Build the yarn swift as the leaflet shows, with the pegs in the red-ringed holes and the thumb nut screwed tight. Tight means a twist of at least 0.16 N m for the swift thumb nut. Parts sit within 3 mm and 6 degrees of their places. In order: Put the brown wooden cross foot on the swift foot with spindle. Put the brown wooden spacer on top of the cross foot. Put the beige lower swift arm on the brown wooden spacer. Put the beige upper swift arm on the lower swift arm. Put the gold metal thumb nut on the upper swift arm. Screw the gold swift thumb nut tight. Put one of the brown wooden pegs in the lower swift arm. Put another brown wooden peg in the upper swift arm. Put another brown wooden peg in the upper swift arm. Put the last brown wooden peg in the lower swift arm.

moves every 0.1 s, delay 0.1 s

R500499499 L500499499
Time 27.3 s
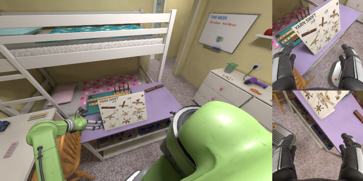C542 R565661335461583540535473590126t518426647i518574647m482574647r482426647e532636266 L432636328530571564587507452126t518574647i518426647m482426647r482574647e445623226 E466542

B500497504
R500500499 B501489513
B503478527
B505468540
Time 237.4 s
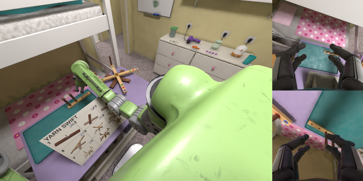C552 R390646366457589513492510401046t518469646i518531647m482531647r482469647e476619313 L337572305456582537546485587065t518540646i518459646m482459647r482541646e411568242 E450552

R466521490493488499500
R471522492495492500500
R480518495497496500500
R488512497
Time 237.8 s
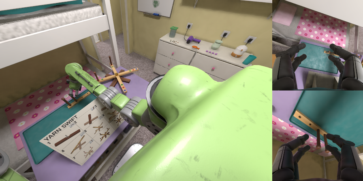C552 R377655362459591497508500400046t518469646i518531647m482531647r482469647e466608318 L337572305456582537546485587065t518540646i518459646m482459647r482541646e411568242 E450552

R496506498500500501500
R500502499
hold
hold
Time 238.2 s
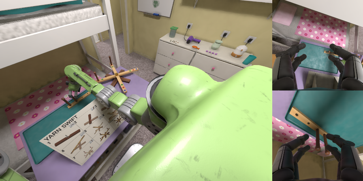C552 R374658362458591496509500400046t518469646i518531647m482531647r482469647e463606319 L337572305456582537546485587065t518540646i518459646m482459647r482541646e411568242 E450552

hold
R498504499t500502500i500497500m500497500r500503500
R494509499t500505500i500494500m500495500r500505500
R490513498m500495500r500505500
R488515498t500505500i500494500m500495500r500505500
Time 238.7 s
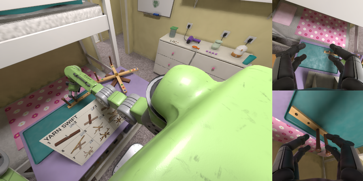C552 R372661362458591496509500400039t518472646i518527647m482528647r482472647e461604320 L337572305456582537546485587065t518540646i518459646m482459647r482541646e411568242 E450552

R490514498t500504500i500494500m500495500r500505500
R492511498501500501500t500504500i500494500m500495500r500505500
R495507498t500504500i500494500m500495500r500505500
R499504498t500504500i500494500m500495500r500505500
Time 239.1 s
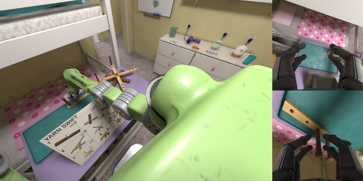C552 R367667361458591496509500400027t518478646i518520647m482522647r482478647e457597321 L337572305456582537546485587065t518540646i518459646m482459647r482541646e411568242 E450552

Rt500504500i500494500m500495500r500505500
Rt500504500i500494499m500495500r500505500
Rt500504500i500494499m500495500r500505500
Rt500504500i500494500m500495500r500505500
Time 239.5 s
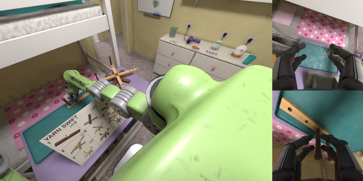C552 R366668361458590496509500400014t518483646i518513647m482516647r482484647e457596321 L337572305456582537546485587065t518540646i518459646m482459647r482541646e411568242 E450552

Rt500504500m500499500r500501500
Rt500504500i500495500
Rt500504500i500495500
Rt500504500
